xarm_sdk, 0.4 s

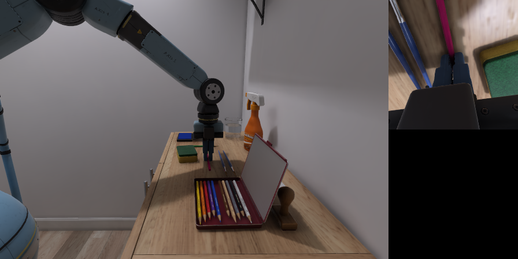R 474 722 19, 0 0 -100, -71 -71 0, 7. Camera 918 214 292, -69 68 -25, 71 71 -1
arm.set_servo_cartesian([473.6, 721.7, 18.5, -179.9, -0.1, -44.9])
arm.set_gripper_position(61)

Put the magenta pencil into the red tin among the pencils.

arm.set_servo_cartesian([495.5, 699.6, 76.9, -179.8, -0.2, -44.8])
arm.set_gripper_position(0)
